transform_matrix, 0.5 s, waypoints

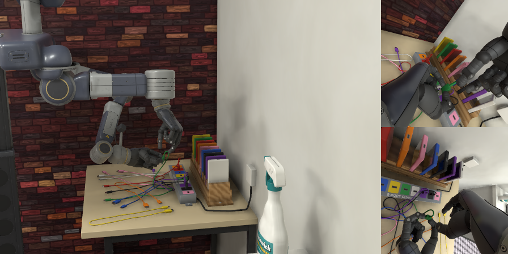R 458 -65 185, -37 -1 -93, 72 -63 -28, 13, tips 15 27 125, 15 67 126, 7 43 74, -10 40 66, -22 39 60. L 457 -50 127, 79 -54 -29, -53 -84 12, 4, tips 18 -33 106, 19 -59 109, 7 -44 65, -10 -42 57, -21 -41 52. Base. Camera -72 -1752 739, 34 91 -26, 94 -35 -1
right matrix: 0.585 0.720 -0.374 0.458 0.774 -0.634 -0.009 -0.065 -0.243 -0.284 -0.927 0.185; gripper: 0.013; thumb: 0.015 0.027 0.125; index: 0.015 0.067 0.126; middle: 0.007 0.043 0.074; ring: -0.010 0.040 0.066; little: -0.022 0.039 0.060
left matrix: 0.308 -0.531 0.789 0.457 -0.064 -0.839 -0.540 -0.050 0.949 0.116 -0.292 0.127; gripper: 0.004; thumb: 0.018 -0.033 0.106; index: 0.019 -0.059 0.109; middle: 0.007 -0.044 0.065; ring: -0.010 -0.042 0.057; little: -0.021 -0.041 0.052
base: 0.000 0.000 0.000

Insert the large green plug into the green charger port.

right matrix: 0.612 0.724 -0.318 0.456 0.764 -0.645 0.003 -0.049 -0.203 -0.244 -0.948 0.147; gripper: 0.000; thumb: 0.015 0.037 0.125; index: 0.016 0.053 0.126; middle: 0.006 0.043 0.074
left matrix: 0.308 -0.532 0.789 0.457 -0.064 -0.839 -0.540 -0.050 0.949 0.116 -0.292 0.127; gripper: 0.000; thumb: 0.018 -0.035 0.104; index: 0.019 -0.054 0.106; ring: -0.010 -0.043 0.057
